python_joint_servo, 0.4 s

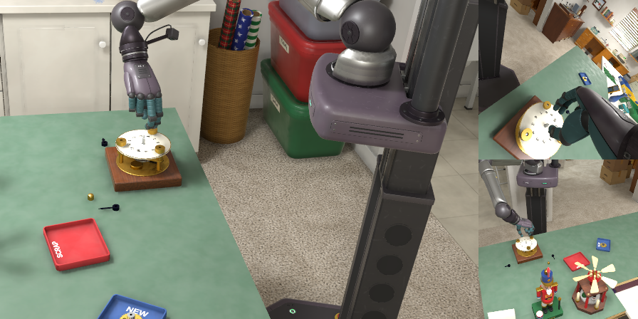R joints 45 81 63 78 144 -73 72, 518 -8 148, 0 -1 -100, -53 85 0, 30, tips 15 24 124, 23 69 125, 6 69 125, -10 40 66, -21 39 60. Torso joints 847. Base. Camera 260 1416 977, 2 -84 -54, -99 -9 11
arm.servo_j([0.786, 1.414, 1.105, 1.366, 2.510, -1.281, 1.264])
arm.gripper.move(0.030)
arm.move_thumb(0.015, 0.024, 0.124)
arm.move_index(0.023, 0.069, 0.125)
arm.move_middle(0.006, 0.069, 0.125)
arm.move_ring(-0.010, 0.040, 0.066)
arm.move_little(-0.021, 0.039, 0.060)
torso.move(0.847)
base.move(0.000, 0.000, 0.000)

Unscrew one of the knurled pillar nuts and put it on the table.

arm.servo_j([0.997, 1.308, 1.022, 1.800, 2.442, -0.540, 2.019])
arm.move_middle(0.006, 0.070, 0.125)
arm.move_ring(-0.010, 0.041, 0.066)
